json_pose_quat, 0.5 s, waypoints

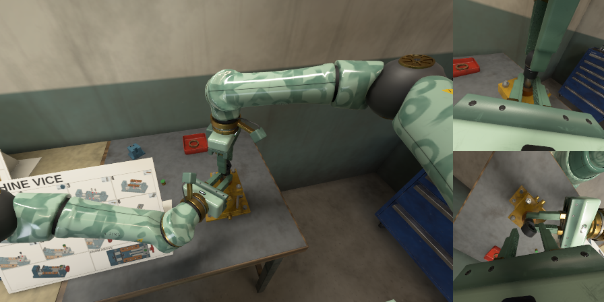R 484 -96 230, -1 1 -100, -84 54 1, 42. L 477 -91 178, 70 -69 -18, -70 -71 0, 19. Base. Head -13 44. Camera 127 -18 621, 71 -16 -69, -22 -98 0
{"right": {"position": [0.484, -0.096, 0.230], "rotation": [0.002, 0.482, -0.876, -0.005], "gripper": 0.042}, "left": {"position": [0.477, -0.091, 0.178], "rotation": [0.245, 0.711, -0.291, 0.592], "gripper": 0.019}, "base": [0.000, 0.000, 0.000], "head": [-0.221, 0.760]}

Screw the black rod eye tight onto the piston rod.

{"right": {"position": [0.483, -0.096, 0.229], "rotation": [0.002, 0.733, -0.680, -0.003], "gripper": 0.008}, "left": {"position": [0.476, -0.091, 0.180], "rotation": [0.245, 0.709, -0.290, 0.595], "gripper": 0.007}}
